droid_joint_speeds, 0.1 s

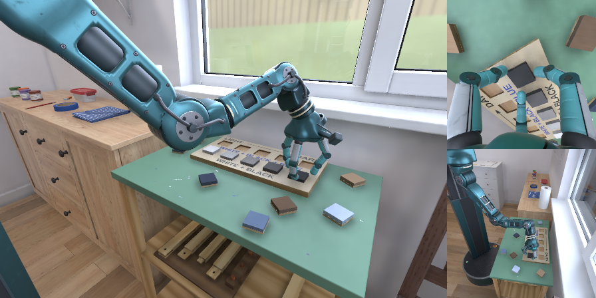R joints -24 34 74 -26 -77 -140, 586 171 800, 0 0 -100, -95 30 0, 56, tips 0 -37 153, 29 17 152, -33 19 153. Torso joints 615. Base. Camera 275 -314 1107, 19 89 -41, 98 -22 -1

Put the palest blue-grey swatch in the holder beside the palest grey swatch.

[0.11, -0.04, 0.24, 0.12, -0.10, -0.25, 0.57, 0.000, 0.000, 0.000, 0.000, 0.000, 0.000, 0.000, 0.000, 0.000, 0.000, 0.000, 0.000, 0.00]
